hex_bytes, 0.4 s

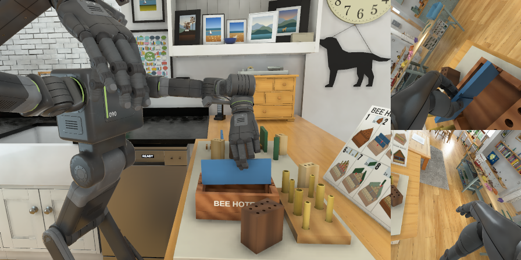R -119 39 396, 0 100 0, 77 0 -64, 96, tips 15 -12 123, 21 106 124, 4 106 125, -13 107 122, -28 104 102. L 123 258 682, 19 98 5, 26 -10 96, 3, tips 16 -36 125, 19 -56 125, 5 -53 123, -10 -40 66, -22 -39 60. Base. Camera 404, -1 23 97, 100 2 0

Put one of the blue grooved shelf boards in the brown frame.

80080080080080080000080080080080080080080080080080080080080080080081F7F685E7F682A806FFF800800800800800800800800800800800800800800800800800800
